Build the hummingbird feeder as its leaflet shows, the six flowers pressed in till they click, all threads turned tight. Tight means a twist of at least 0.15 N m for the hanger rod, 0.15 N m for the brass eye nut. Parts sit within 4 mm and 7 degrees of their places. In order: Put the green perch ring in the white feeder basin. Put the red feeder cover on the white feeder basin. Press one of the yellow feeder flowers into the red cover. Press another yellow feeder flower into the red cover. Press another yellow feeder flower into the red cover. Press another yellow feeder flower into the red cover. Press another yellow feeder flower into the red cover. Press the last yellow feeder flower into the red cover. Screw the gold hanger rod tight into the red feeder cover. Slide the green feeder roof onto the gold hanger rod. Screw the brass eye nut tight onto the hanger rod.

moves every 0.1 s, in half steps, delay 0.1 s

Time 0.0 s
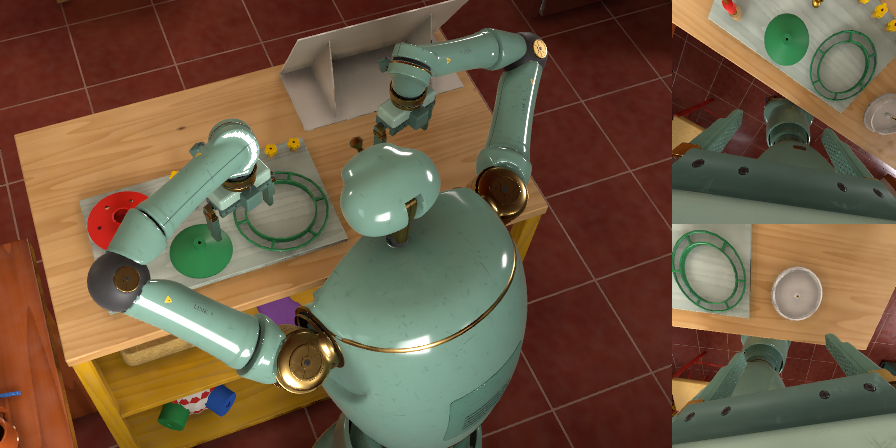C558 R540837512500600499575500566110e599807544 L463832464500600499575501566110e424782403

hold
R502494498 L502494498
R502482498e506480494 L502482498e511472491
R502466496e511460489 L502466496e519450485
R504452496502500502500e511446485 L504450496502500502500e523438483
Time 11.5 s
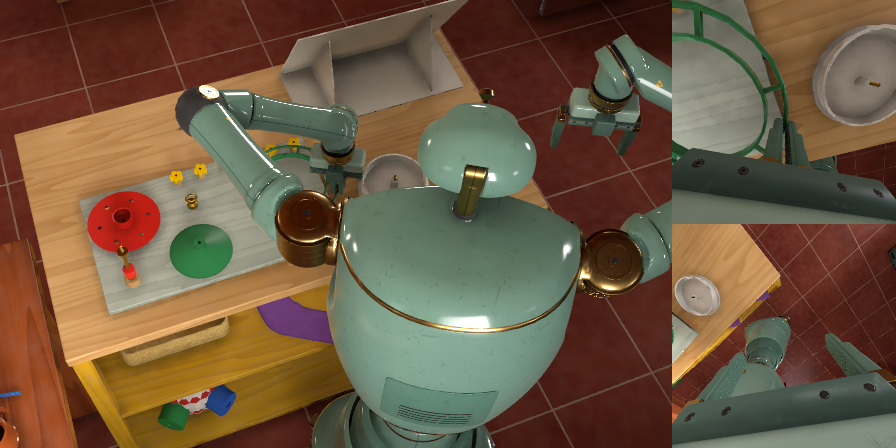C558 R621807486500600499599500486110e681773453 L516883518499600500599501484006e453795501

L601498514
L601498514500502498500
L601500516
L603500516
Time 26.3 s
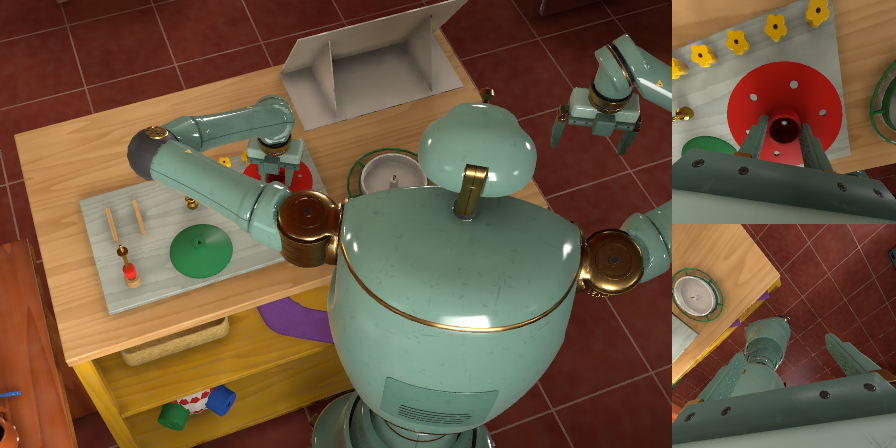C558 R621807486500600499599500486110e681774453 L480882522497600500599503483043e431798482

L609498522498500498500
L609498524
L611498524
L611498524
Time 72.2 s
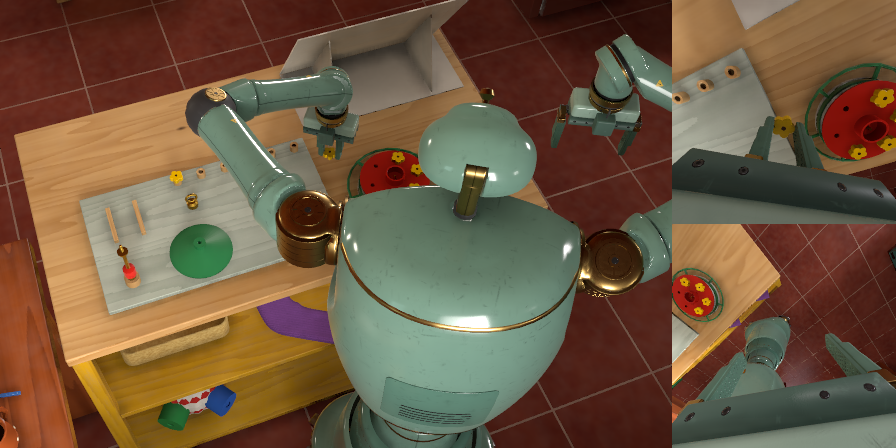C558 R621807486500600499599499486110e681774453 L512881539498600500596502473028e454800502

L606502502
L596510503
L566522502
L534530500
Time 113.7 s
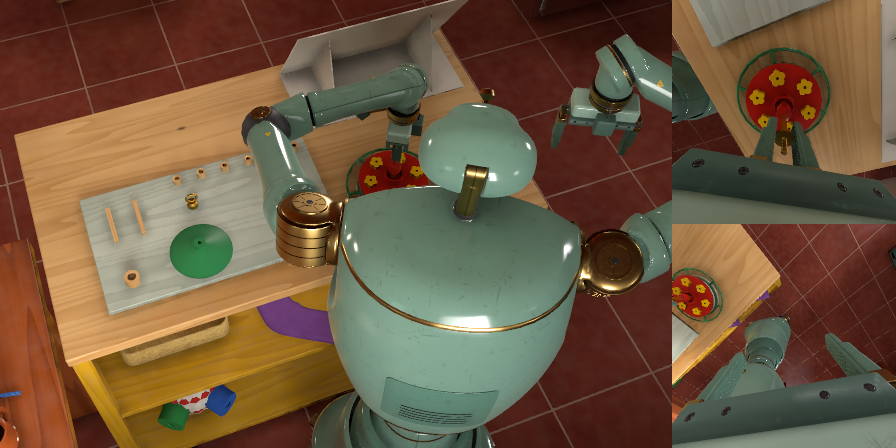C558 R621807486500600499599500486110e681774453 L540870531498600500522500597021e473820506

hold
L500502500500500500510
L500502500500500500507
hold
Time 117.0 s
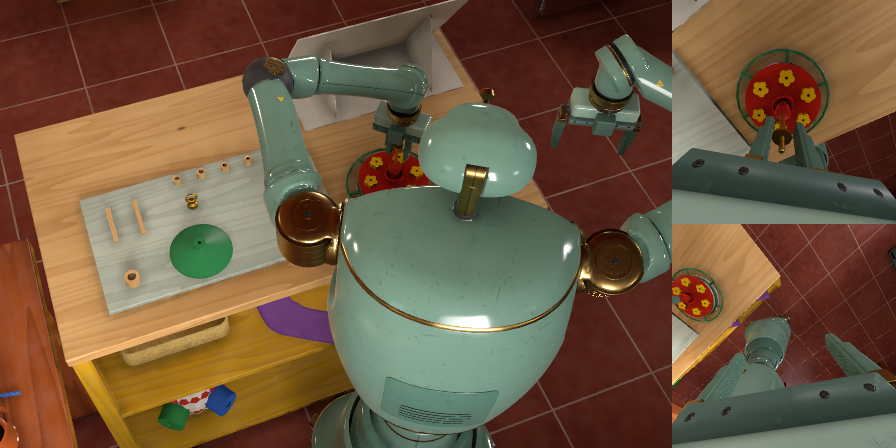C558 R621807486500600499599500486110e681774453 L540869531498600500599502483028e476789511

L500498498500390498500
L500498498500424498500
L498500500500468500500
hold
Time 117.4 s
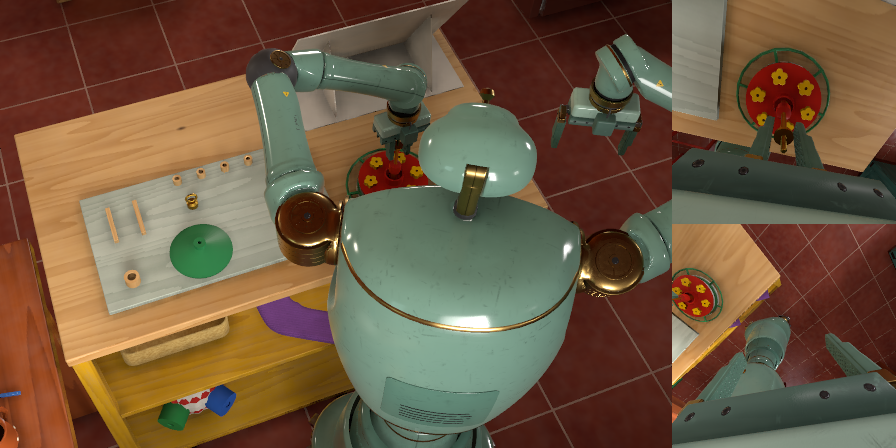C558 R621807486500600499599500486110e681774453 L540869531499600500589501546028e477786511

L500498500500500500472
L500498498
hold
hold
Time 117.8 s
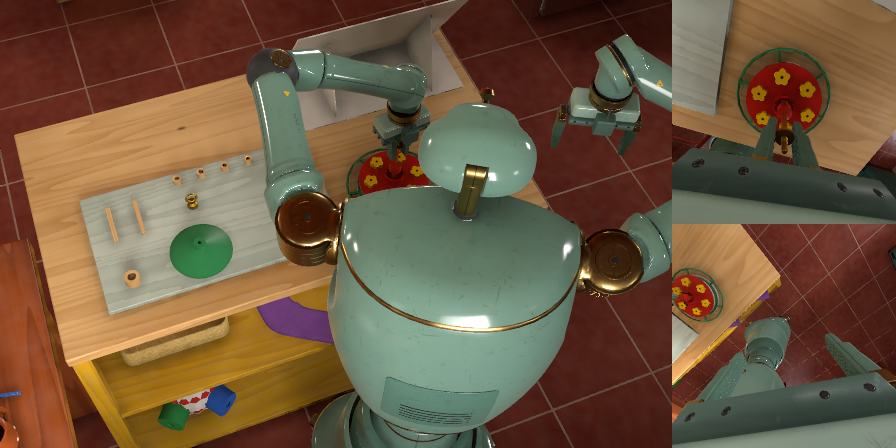C558 R621807486500600499599500486110e681774453 L540869531498600500589501546021e477786511

L500498500500502500500
L500502500500514500500
L500504500500530500500
L500506498500560500500
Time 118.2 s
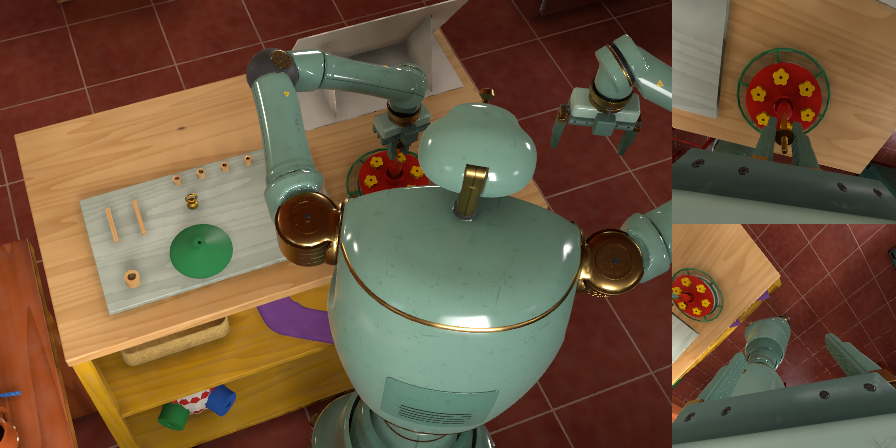C558 R621807486500600500599500486110e681774453 L540869531498600500593502537021e477786511

L500506500500590500500
L500506500500608500500
L500506500500612500500
L500506498500614500500
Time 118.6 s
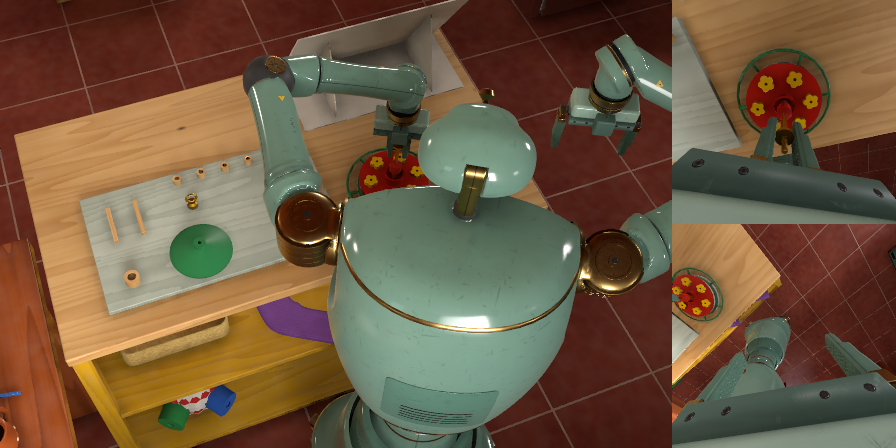C558 R621807486500600499599500486110e681774453 L540869531498600500595502468021e475792510

L502506498500614500500
L502506498500614500500
L500504498500614502500
L500504498500614502500
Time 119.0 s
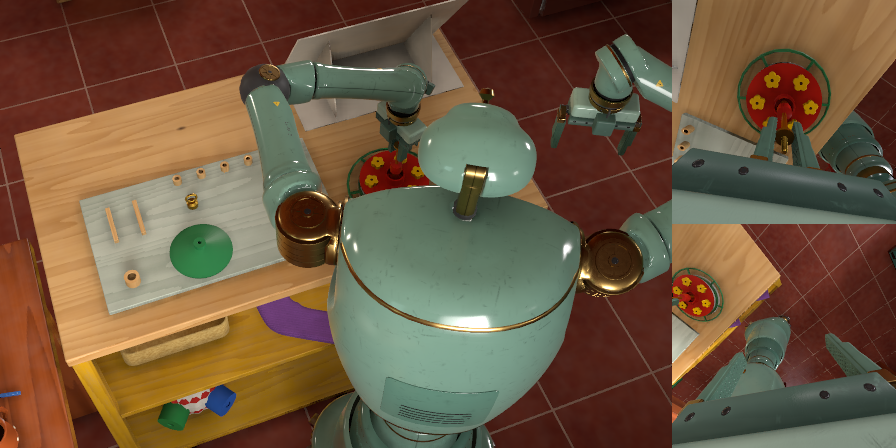C558 R621807486500600499599500486110e681774453 L540869531498600500532501405021e473797510

L500504498500612500500
L500504498500612500500
L500504498500614500500
L500504498500614500500
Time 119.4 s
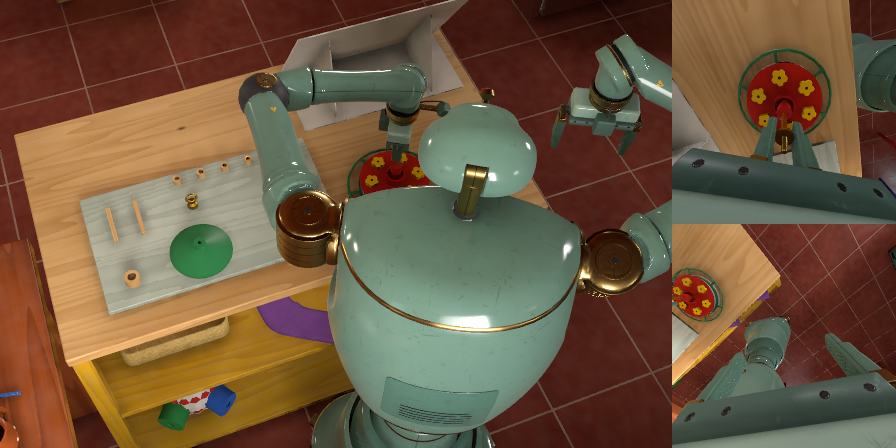C558 R621807486500600499599500486110e681774453 L540869531498600500463499407021e473802510

L500504498500614502500
L500504498500614502500
L500504498500614500500
L498504496500614500500
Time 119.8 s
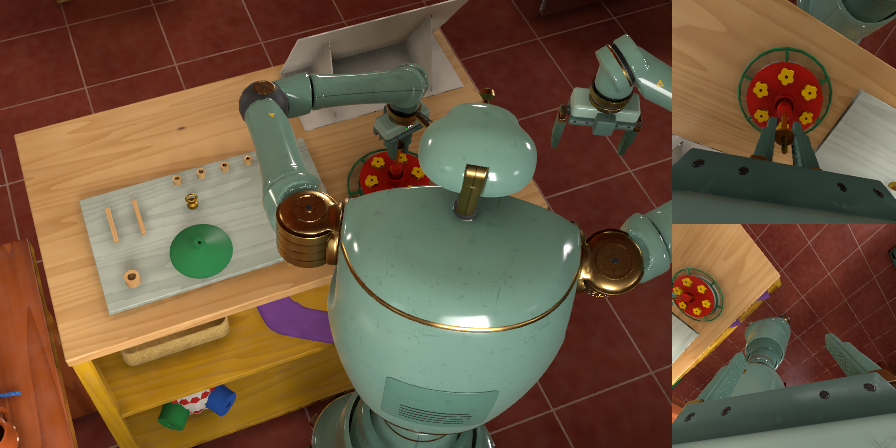C558 R621807486500600499599500486110e681774453 L540870531498600500407498463021e472807509

L498504496500612500500
L498504498500612500500
L498504500500614502500
L498504500500614502500
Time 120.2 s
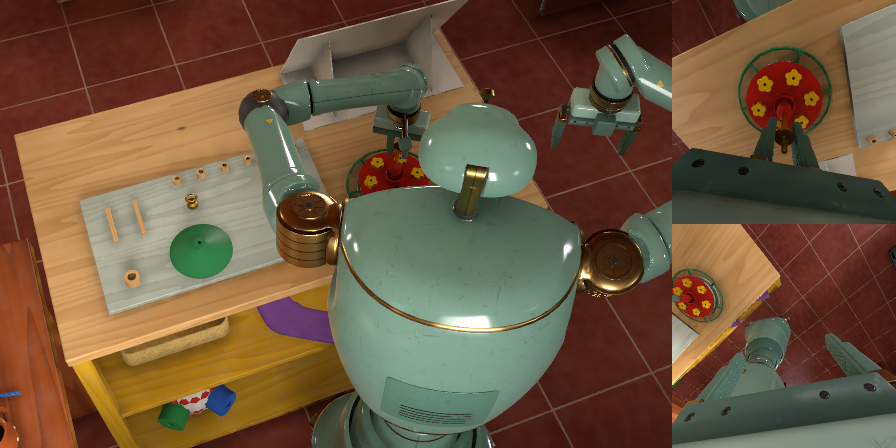C558 R621807486500600499599500486110e681774453 L540870531498600500409498542021e472812508

L498504500500612502500
L498504500500612500500
L498504500500614500500
L498502500500614500500
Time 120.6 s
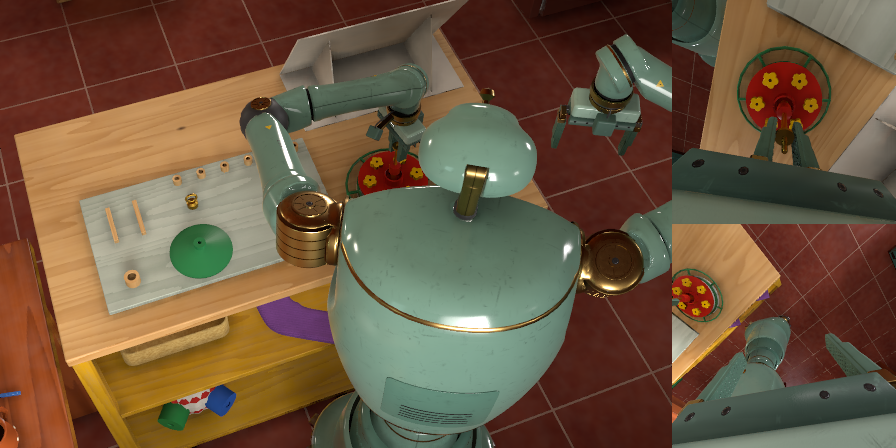C558 R621807486500600500599500486110e681774453 L540870531498600500468500595021e472816507

L498502500502610500500
L500502500502576500500
L500502500500534500500
hold
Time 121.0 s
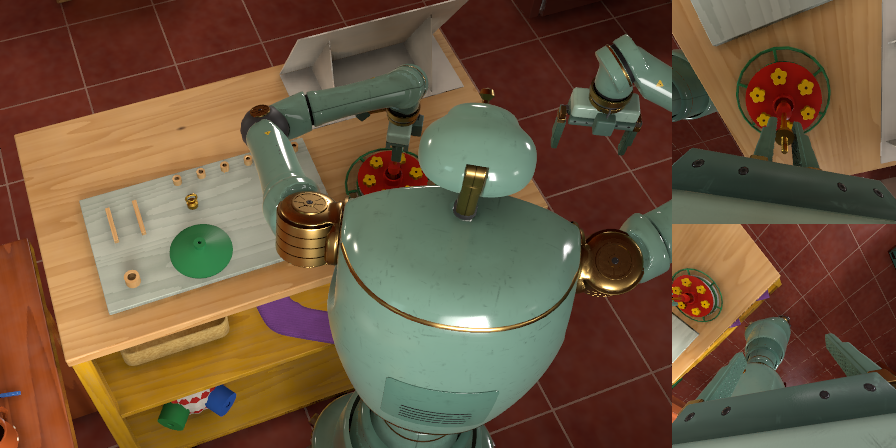C558 R621807486500600500599500486110e681774453 L540870531499600500522500598021e473820506

hold
L500502500500500500510
L500502500500500500507
L500500500500498500500
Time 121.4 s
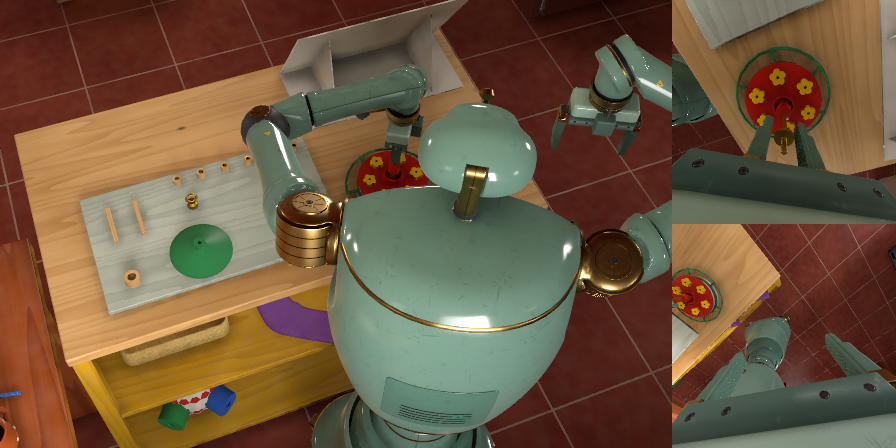C558 R621807486500600499599500486110e681774453 L540870531498600500522500598028e473820506

L500496500500486500500
L500492498500470500500
L500494498500440500500
L500498498500412500500
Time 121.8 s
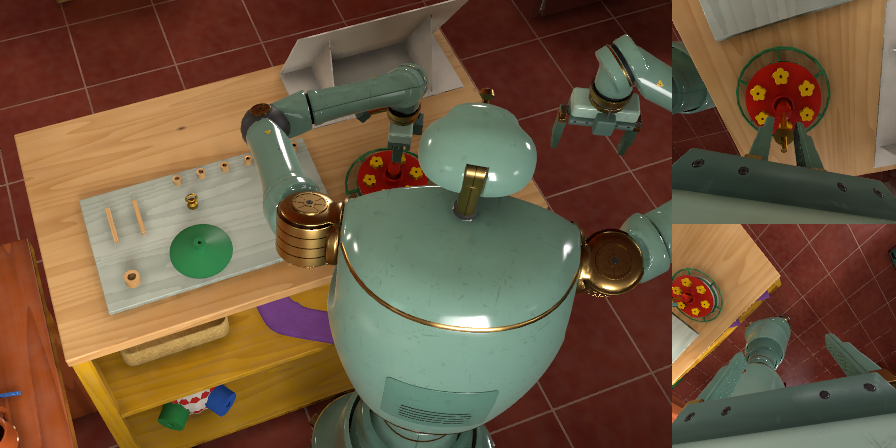C558 R621807486500600499599500486110e681774453 L540869531498600500499500600028e473818507

L500500500500394500500
L500498500500390500500
L500498498500390500500
L500498498500390500500
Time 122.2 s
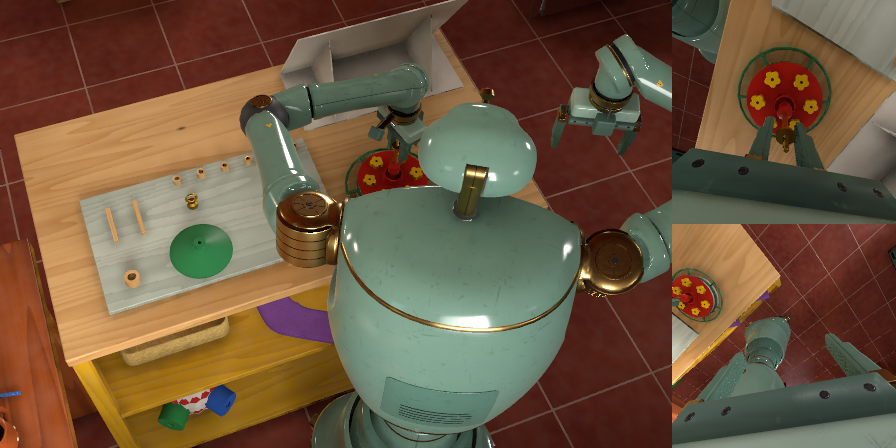C558 R621807486500600499599500486110e681774453 L540869531498600500429498571028e472813508

L500498500500388498500
L500500500500388498500
L500500498500390500500
L500498498500390500500
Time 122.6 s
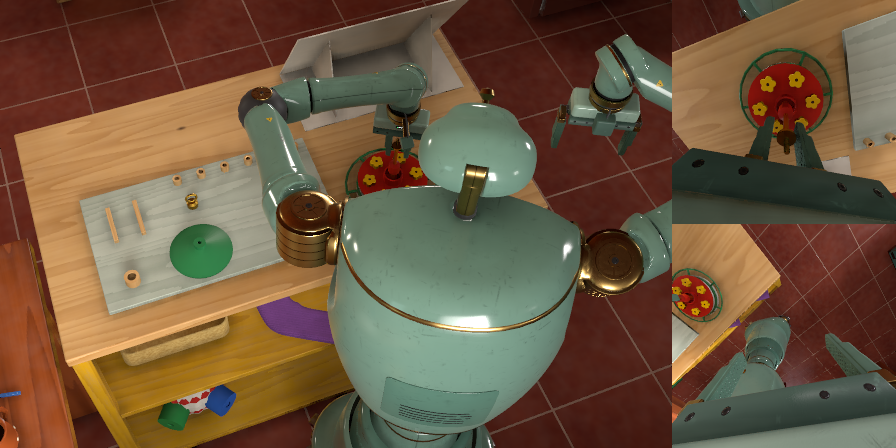C558 R621807486500600499599500486110e681774453 L540869531498600500400498498028e472808509

L500498498500390500500
L498500498500390500500
L500500498500390500500
L500500498500388500500
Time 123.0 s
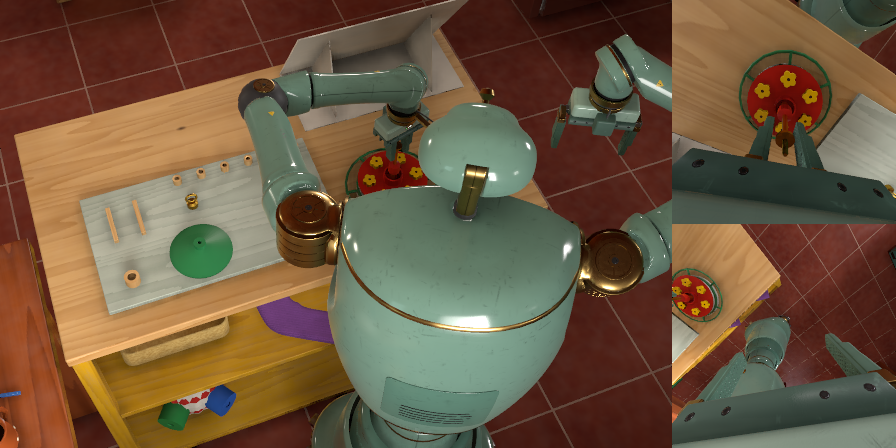C558 R621807486500600499599500486110e681774453 L540869531498600500432499427028e472803510

L500498500500388500500
L500498500500390500500
L500498498500390500500
L500500498500390500500
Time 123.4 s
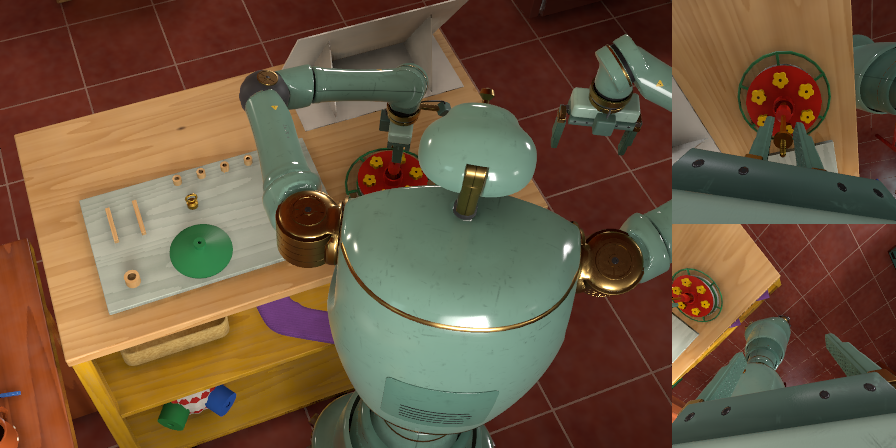C558 R621807486500600499599500486110e681774453 L540869531498600500505500400028e474798510

L500500498500390498500
L500498500500388498500
L500498500500388500500
L500500498500390500500
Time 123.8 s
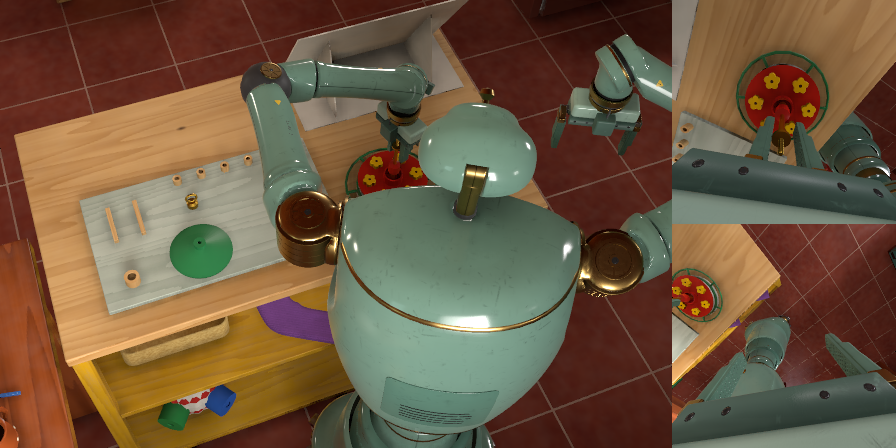C558 R621807486500600499599500486110e681774453 L540869531498600500576502435028e475793511

L500500498500390500500
L500500498500390500500
L500498498500390500500
L500498498500392498500
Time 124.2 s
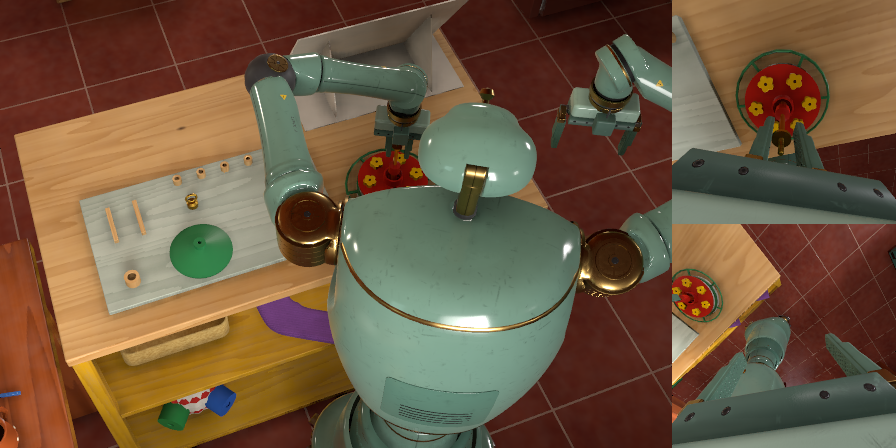C558 R621807486500600499599500486110e681774453 L540869531498600500600502508028e477788511

L500498498500424498500
hold
L498500500500494500500
L498500500500500500472
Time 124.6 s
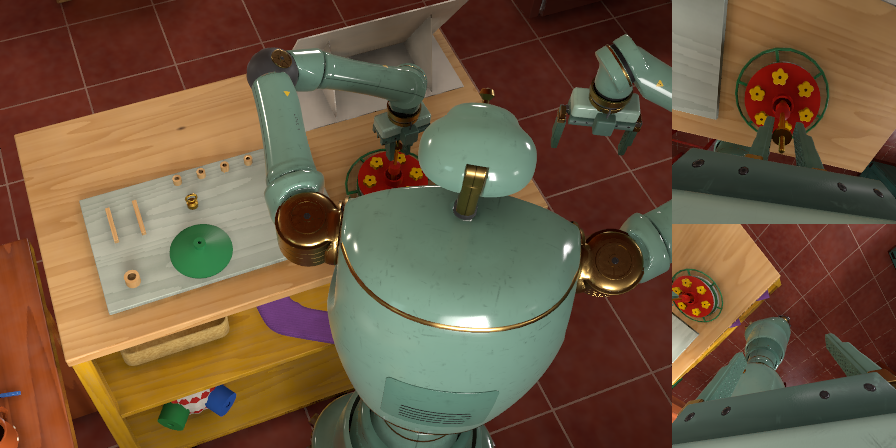C558 R621807486500600499599500486110e681774453 L540869531498600500591501541027e477786511

hold
hold
hold
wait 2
L500506498500516500500
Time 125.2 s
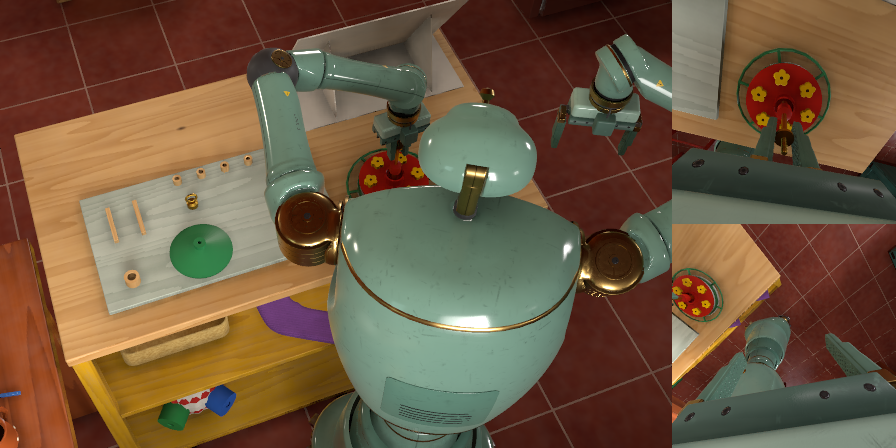C558 R621807486500600499599500486110e681774453 L540869531498600500591502541021e477786511

L500514500500536500500
L500516500500566500500
L500516500500592500500
L500516500498606500500
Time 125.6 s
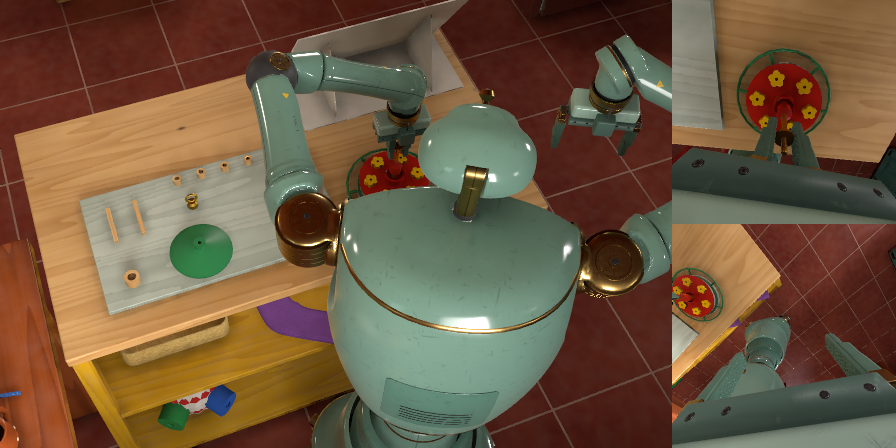C558 R621807486500600500599500486110e681774453 L540869531498600501600502509021e476789511

L500516500498610500500
L500516500500610500500
L500514500500610500500
L502514500500608502500
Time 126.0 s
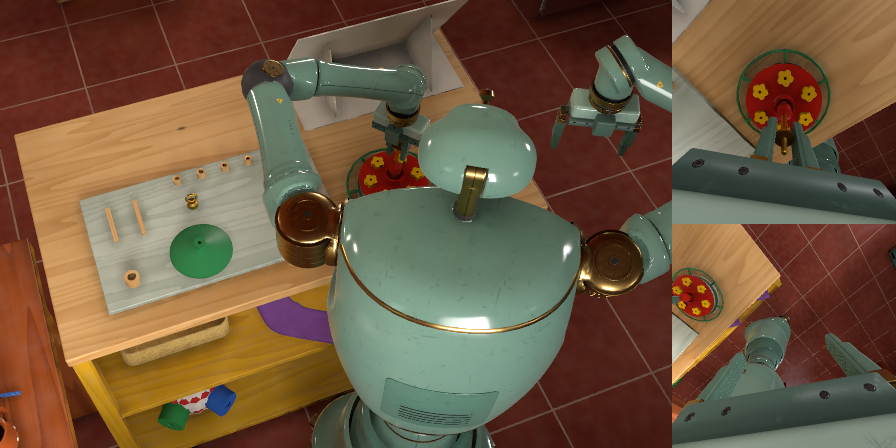C558 R621807486500600500599500486110e681774453 L540870531499600501577501436021e474794510

L502514500500608502500
L500514498500610502500
L500514498500610502500
L500514498500610502500
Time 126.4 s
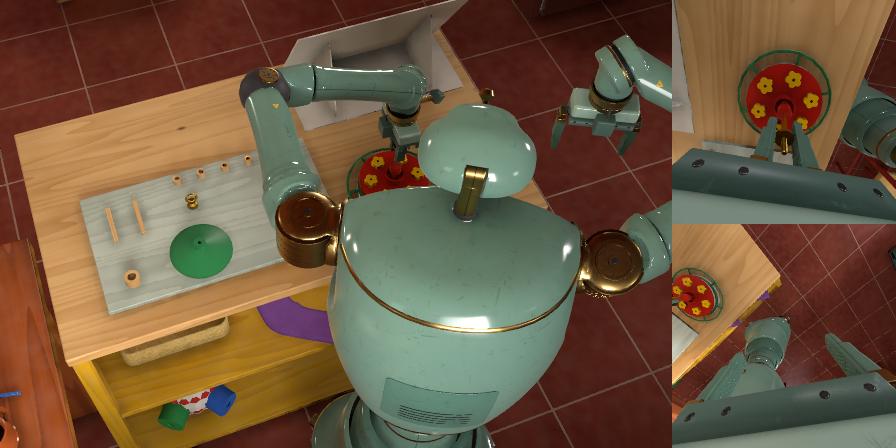C558 R621807486500600500599500486110e681774453 L540870531498600501510501400021e473799510

L502514498498610502500
L502514498498610502500
L500514498500610500500
L500514498500610500500
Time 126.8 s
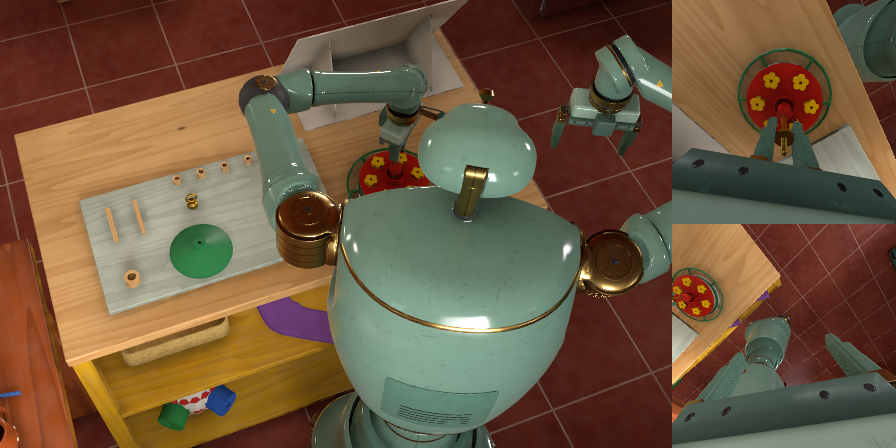C558 R621807486500600500599500486110e681774453 L540870531498600500437499422021e473804509

L500514498500606500500
L500514498500588502500
L500512498500570502500
L500512498500562502500
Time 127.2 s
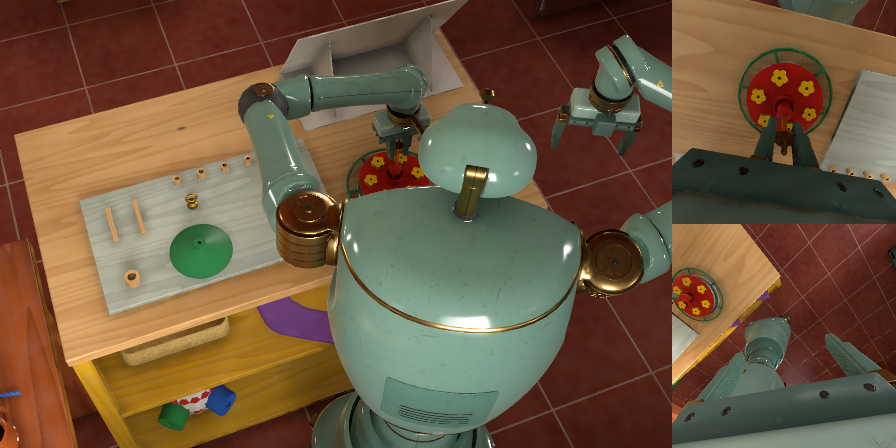C558 R621807486500600500599500486110e681774453 L540870531498600501402498480021e472808509

L500512498498560500500
L498512498498558500500
L498512498500558500500
L498512498500558502500
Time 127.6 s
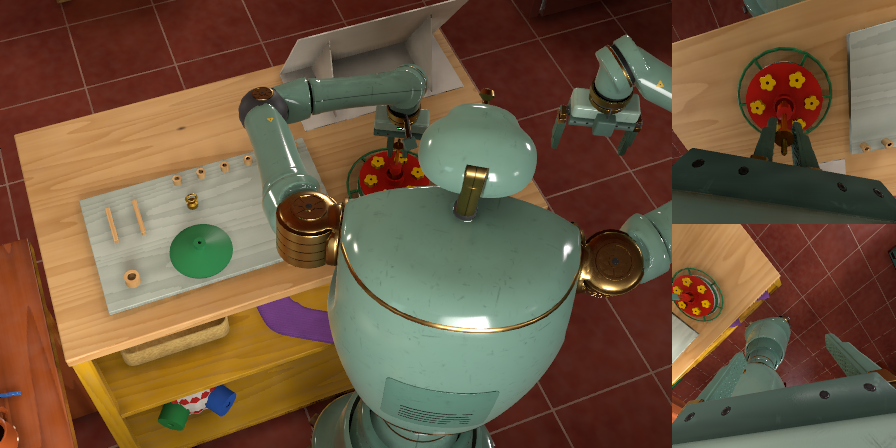C558 R621807486500600500599500486110e681774453 L540870531498600501404498526021e472810508

L498512498500558502500
L498512498498558502500
L498512498498560500500
L498512498500560500500
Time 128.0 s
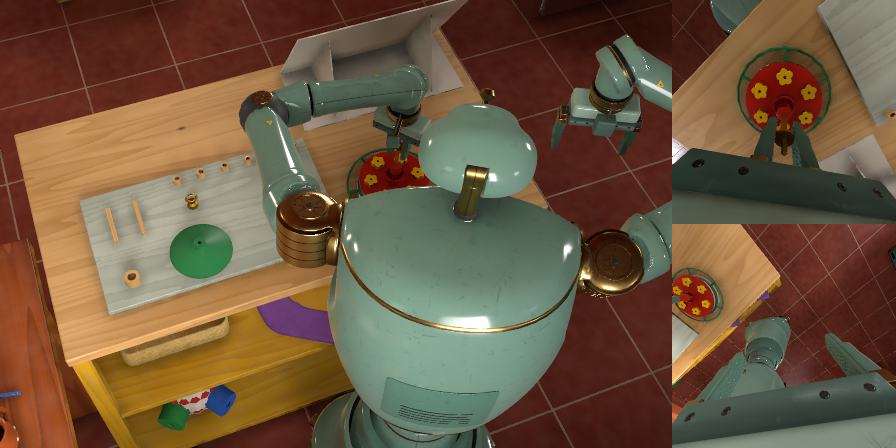C558 R621807486500600500599500486110e681774453 L540870531498600500422499563021e472812508

L498512498500558500500
L496512498500544502500
L500500500500480500500
hold
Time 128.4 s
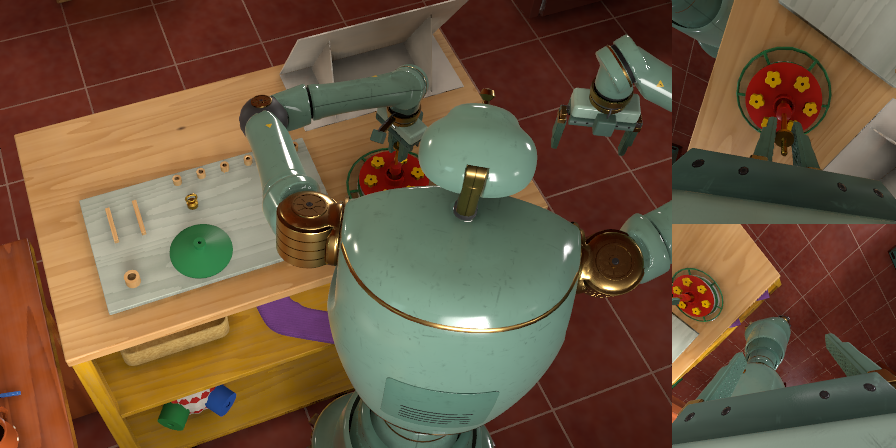C558 R621807486500600500599500486110e681774453 L540870531498600501441498581021e472813508

hold
L500500498
hold
L500500498500500500515
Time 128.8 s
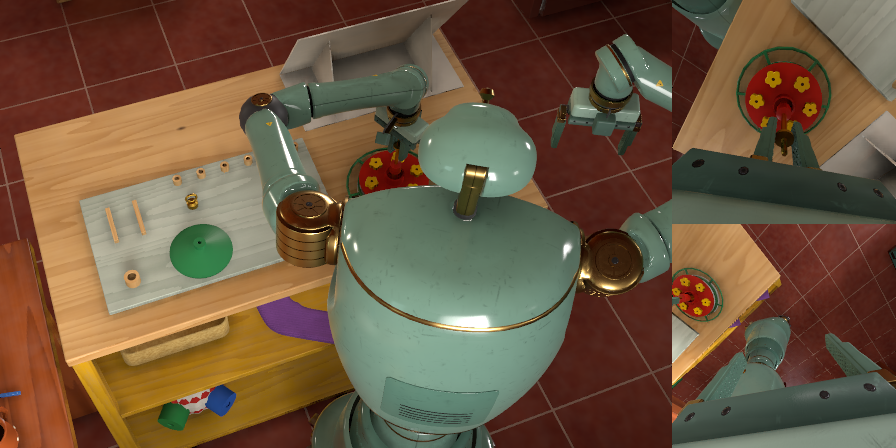C558 R621807486500600499599500486110e681774453 L540870531498600501430498571021e472813508

hold
hold
hold
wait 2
L500480500
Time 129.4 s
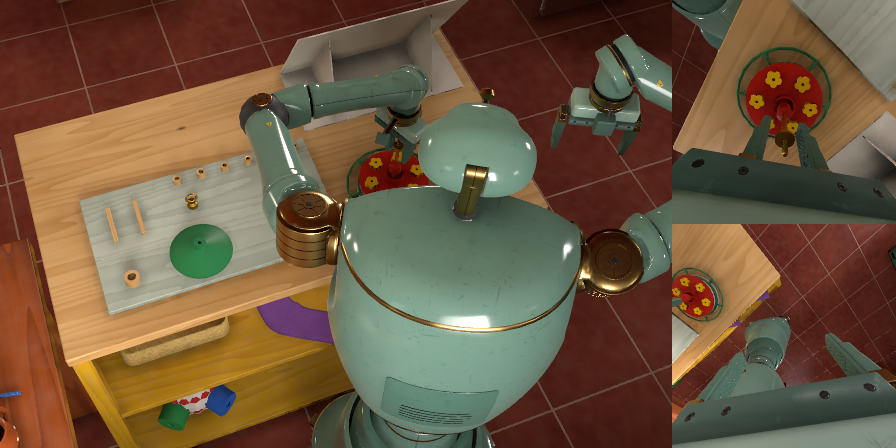C558 R621807486500600499599500486110e681774453 L540870531498600501430498571036e472813508

L500458500
L498430498
L492416496500498500500
L465432484498488500500
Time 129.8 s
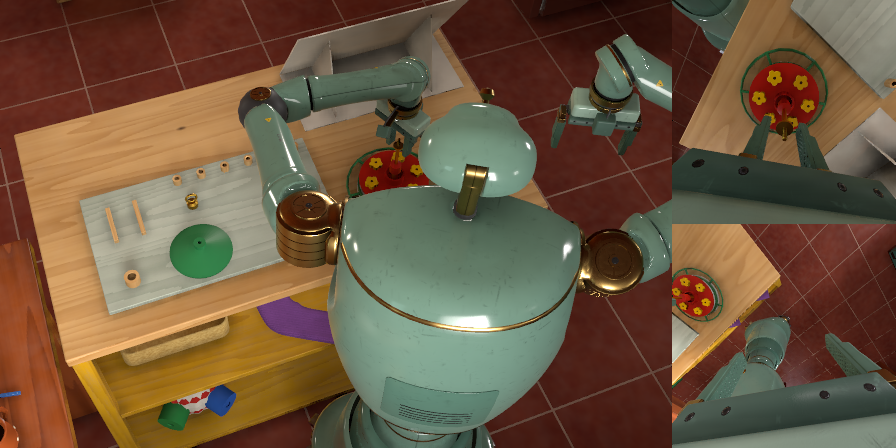C558 R621807486500600499599500486110e681774453 L540860531499600501429498571036e471805509

L432460470498478500500
L408484461500474500500
L400494456500472500500
L400500454498472500500
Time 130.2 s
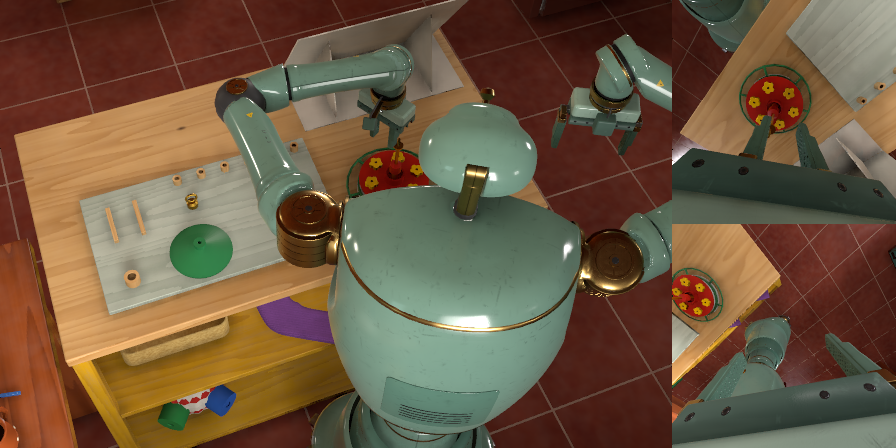C558 R621807486500600499599500486110e681774453 L526852525499600501420498560036e454800502

L400500454498472502500
L400500456498472502500
L400500456498472500503
L400500456498472500500
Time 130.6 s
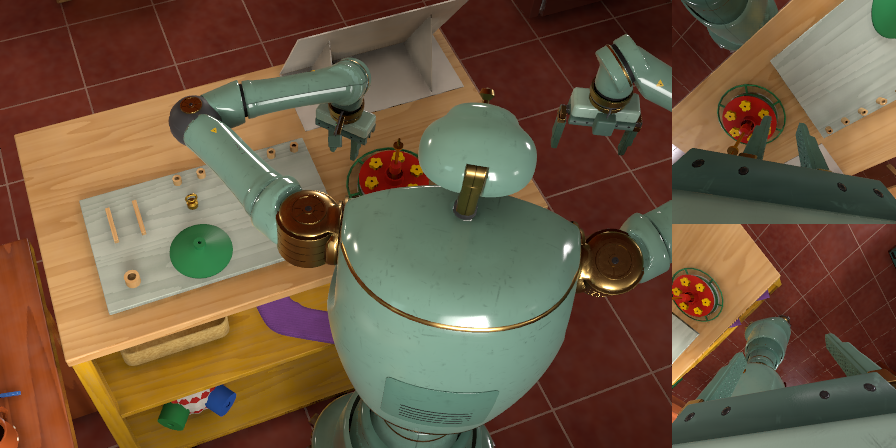C558 R621807486500600499599500486110e681774453 L506852516499600501409499542037e436798487

L398500456500472502500
L398500456500472502500
L400502456498472502500
L400502456498472500500
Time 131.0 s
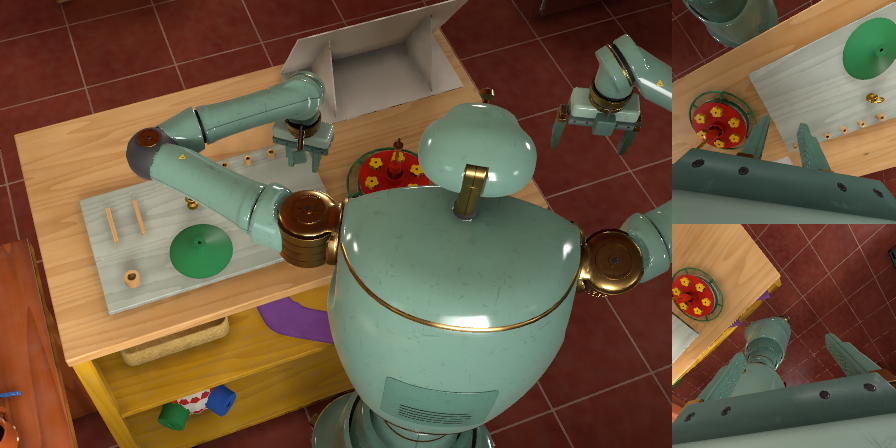C558 R621807486500600499599500486110e681774453 L485852507499600501403499523039e422797466

L398500456500472500500
L398500456500472502500
L400504456498472502503
L402512458498472502500e492492391
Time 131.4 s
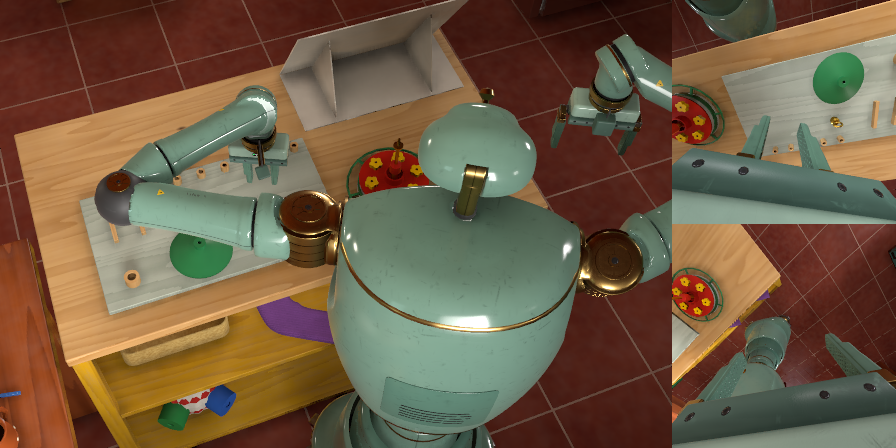C558 R621807486500600499599500486110e681774453 L464852498500600500400499503039e416794440

L404522458500472502500e502496400
L412538463500474500500e505496412
L420556465500474500500e508500432
L433574472500472500500e507504454
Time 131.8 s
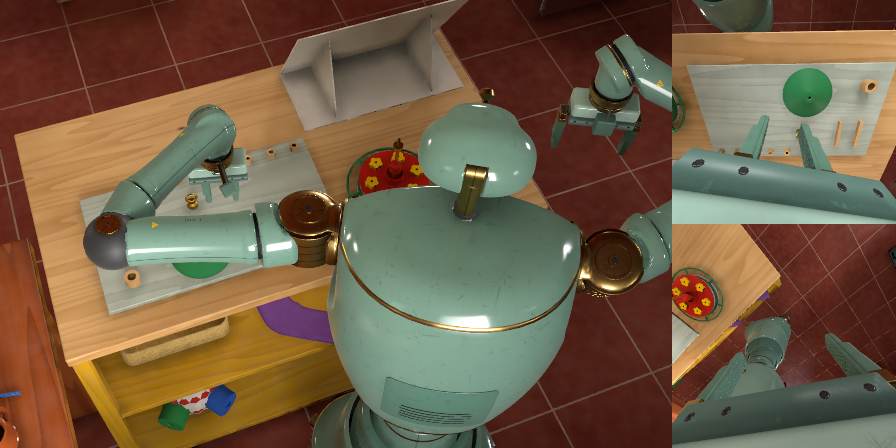C558 R621807486500600500599500486110e681774453 L445859489500600500401500484042e417793422

L449586479500472500500e503508476
L467592486500474500500e500510502
L482590493500476500500e497514520
L494572498502482500500
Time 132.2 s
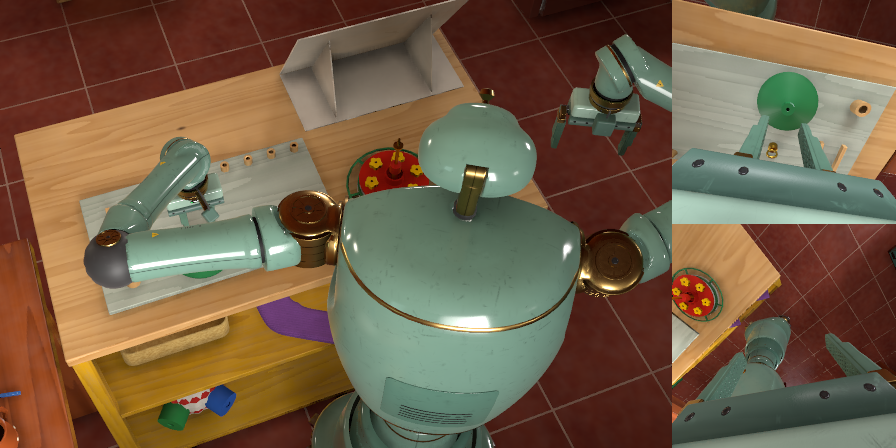C558 R621807486500600500599500486110e681774453 L435877485500600499406500465042e417796421

L498550500502490500500
L502526500
L502508500500498502500
hold
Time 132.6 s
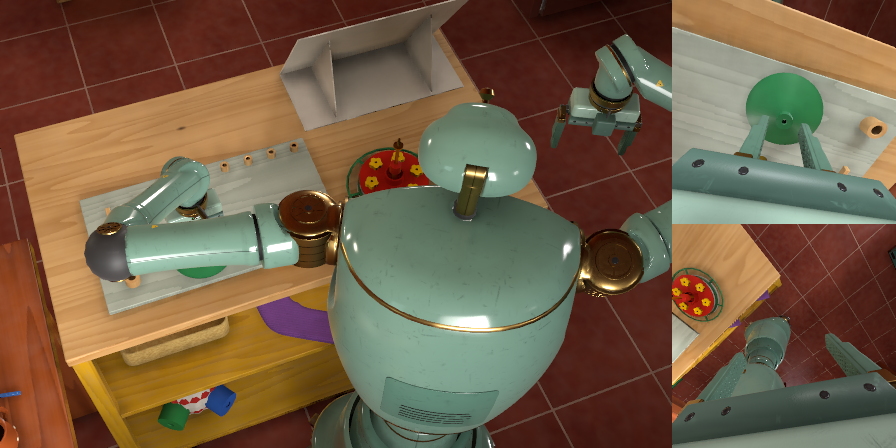C558 R621807486500600499599500486110e681774453 L435886485500600499409500459042e416796424

hold
L498510502
L496522504
L496528502
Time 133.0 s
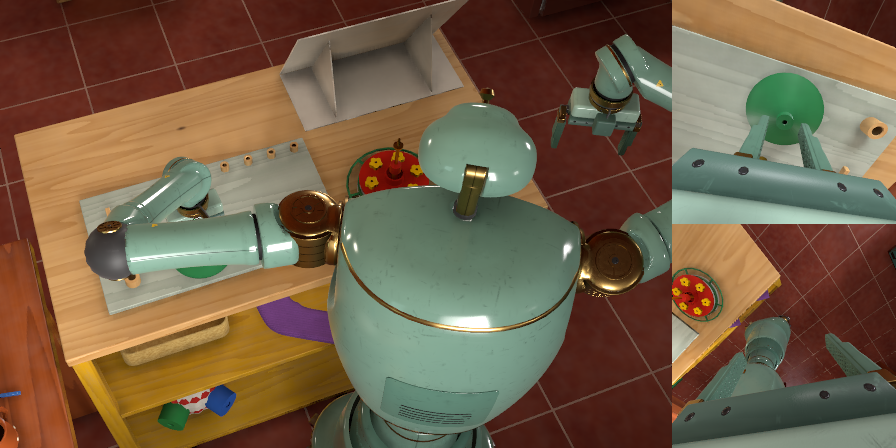C558 R621807486500600500599500486110e681774453 L435888485499600499409499458042e416796426

L498526500
L500516500
hold
hold
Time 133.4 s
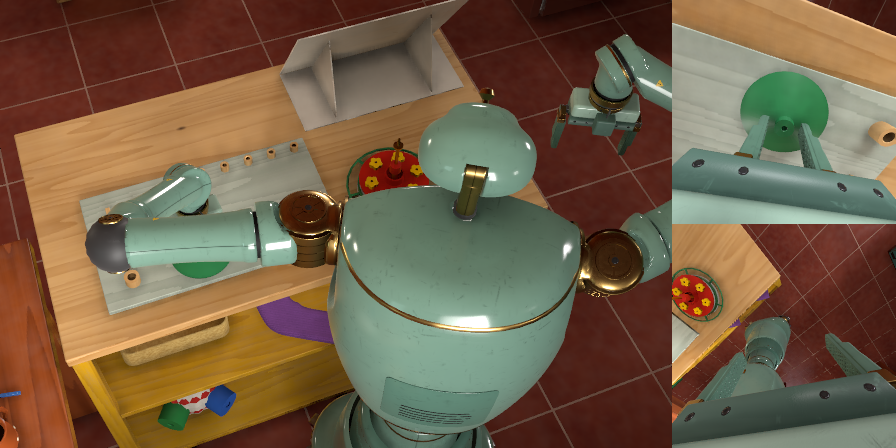C558 R621807486500600499599500486110e681774453 L434892485499600499409499458042e416797428

L500498498500500498460
L500498498500500498460
L500500500500500500467
hold
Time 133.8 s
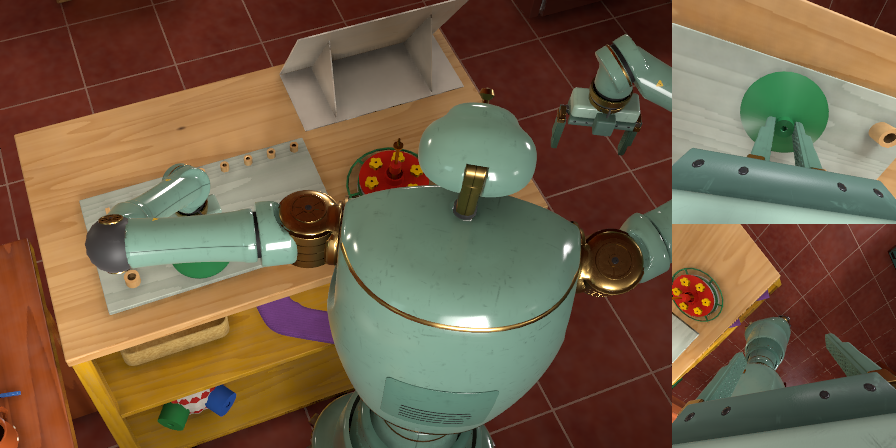C558 R621807486500600499599500486110e681774453 L434892485500600499409500458025e416797428

hold
hold
L500478498
L500454498
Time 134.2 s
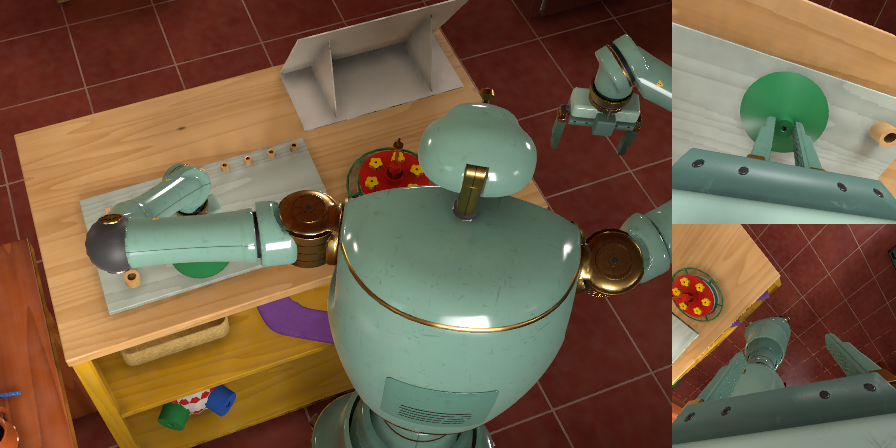C558 R621807486500600499599500486110e681774453 L434891485500600499409499458025e416796427

L500426498e504492458
L500406500e506494456
L506394502500500502500e506490464
L516392505e505488482
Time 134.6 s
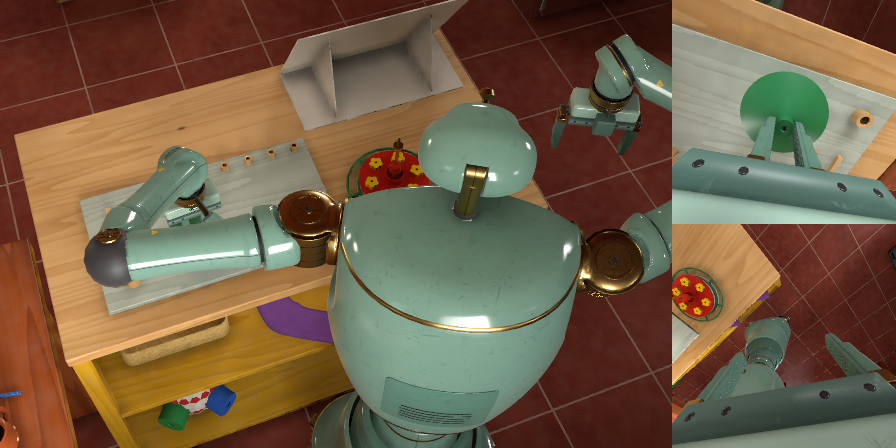C558 R621807486500600499599500486110e681774453 L435870485499600500409499458025e417795419

L531396510
L547404517
L567418524
L582436529
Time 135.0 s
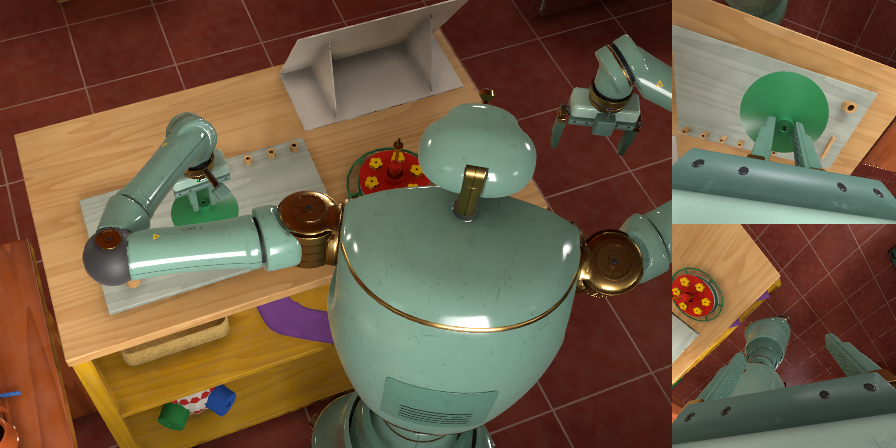C558 R621807486500600500599500486110e681774453 L446851490499600500409499458025e417791422

L594456535
L602472538
L604486538
L606494538
